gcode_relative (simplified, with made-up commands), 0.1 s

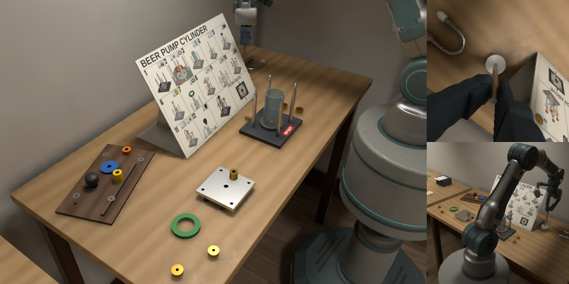R 626 9 163, 0 0 -100, -55 83 0, 9. Base. Camera -114 1008 695, 52 -58 -62, -75 -66 0

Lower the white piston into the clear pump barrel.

G91 G1 X-6.4 Y1.1 Z21.8 A0.0 B0.0 C-0.4 S5.9
